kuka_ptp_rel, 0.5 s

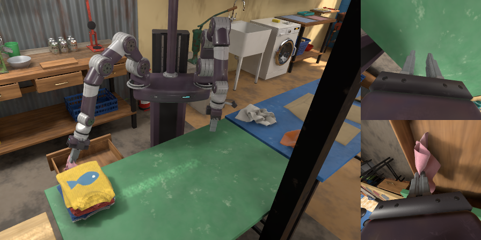R joints 47 31 75 55 -7 -11 -66, 377 -517 802, 36 -34 -87, -36 81 -47, 3. L joints 1 5 39 112 4 24 -104, 349 185 973, 0 -3 -100, 99 -15 0, 30. Torso joints 761. Base. Camera 1399 -144 1709, -83 13 -55, 11 99 6

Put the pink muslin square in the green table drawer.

R: PTP_REL {A1 -2.07, A2 2.69, A3 7.30, A4 -0.52, A5 5.83, A6 -13.27, A7 -3.49}
R: GRIP(1.3)
L: PTP_REL {A1 0.00, A2 0.06, A3 -0.01, A4 -0.06, A5 -0.01, A6 0.02, A7 0.01}
